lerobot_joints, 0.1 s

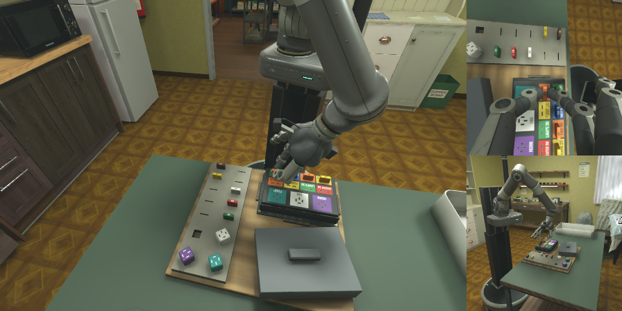R joints 4 46 46 117 -85 78 -137, 463 144 119, 6 -45 -89, -95 -30 9, 2, tips 0 -13 175, 30 102 174, 0 13 177, -30 100 175. Torso joints 836. Base. Camera 898 282 580, -61 -41 -68, -54 84 -1
{"j1.pos": 3.7, "j2.pos": 46.0, "j3.pos": 46.0, "j4.pos": 117.5, "j5.pos": -84.9, "j6.pos": 78.2, "j7.pos": -137.2, "grip.pos": 2, "thumb_x.pos": 0.0, "thumb_y.pos": -13.1, "thumb_z.pos": 175.2, "index_x.pos": 30.3, "index_y.pos": 102.0, "index_z.pos": 173.8, "middle_x.pos": 0.0, "middle_y.pos": 12.5, "middle_z.pos": 177.1, "ring_x.pos": -30.3, "ring_y.pos": 99.9, "ring_z.pos": 174.6, "t1.pos": 836.4, "forward.pos": 0.0, "left.pos": 0.0, "turn_left.pos": 0.0}

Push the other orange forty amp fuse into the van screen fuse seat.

{"j1.pos": 3.1, "j2.pos": 47.4, "j3.pos": 45.5, "j4.pos": 117.4, "j5.pos": -85.9, "j6.pos": 77.5, "j7.pos": -135.8, "grip.pos": 0, "thumb_x.pos": 0.0, "thumb_y.pos": 7.7, "thumb_z.pos": 165.0, "index_x.pos": 30.3, "index_y.pos": 102.1, "index_z.pos": 173.2, "middle_x.pos": 0.0, "middle_y.pos": -19.5, "middle_z.pos": 159.8, "ring_x.pos": -30.3, "ring_y.pos": 99.5, "ring_z.pos": 174.3, "t1.pos": 836.3, "forward.pos": 0.0, "left.pos": 0.0, "turn_left.pos": 0.0}
